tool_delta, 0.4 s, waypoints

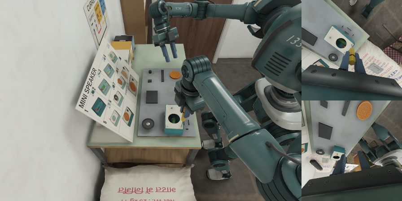R 83 468 626, 30 87 -40, 79 1 61, 37. L 112 494 331, 0 100 0, 40 0 -92, 16. Base. Camera 1489, -2 78 62, 100 3 0

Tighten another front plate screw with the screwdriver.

R501500500500500500500 L500500496500500572484 B499500500
